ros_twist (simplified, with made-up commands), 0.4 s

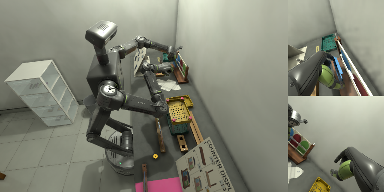R 457 91 286, 52 14 -84, 81 23 54, 13, tips 15 27 125, 15 67 126, 7 43 74, -10 40 66, -21 39 59. L 613 524 105, 35 -4 -94, 3 -100 5, 53, tips 15 -1 125, 15 -94 125, 6 -45 63, -10 -43 56, -22 -42 51. Base. Camera 236 -791 925, 0 72 -69, 99 -9 -8

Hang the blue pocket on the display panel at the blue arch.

right_twist: {linear: {x: 0.000, y: 0.000, z: 0.000}, angular: {x: 0.00, y: 0.00, z: 0.00}}
right_gripper: {position: 0.012}
right_thumb: {thumb_x: 0.000, thumb_y: 0.000, thumb_z: 0.000}
right_index: {index_x: 0.000, index_y: 0.000, index_z: 0.000}
right_middle: {middle_x: 0.000, middle_y: 0.000, middle_z: 0.000}
right_ring: {ring_x: 0.000, ring_y: 0.000, ring_z: 0.000}
right_little: {little_x: 0.000, little_y: 0.000, little_z: 0.000}
left_twist: {linear: {x: 0.032, y: 0.011, z: -0.010}, angular: {x: -0.03, y: 0.03, z: 0.00}}
left_gripper: {position: 0.039}
left_thumb: {thumb_x: 0.000, thumb_y: 0.000, thumb_z: 0.000}
left_index: {index_x: 0.000, index_y: 0.000, index_z: 0.000}
left_middle: {middle_x: 0.000, middle_y: 0.000, middle_z: 0.000}
left_ring: {ring_x: 0.000, ring_y: 0.000, ring_z: 0.000}
left_little: {little_x: 0.000, little_y: 0.000, little_z: 0.000}
cmd_vel: {linear: {x: 0.000, y: 0.000}, angular: {z: 0.000}}
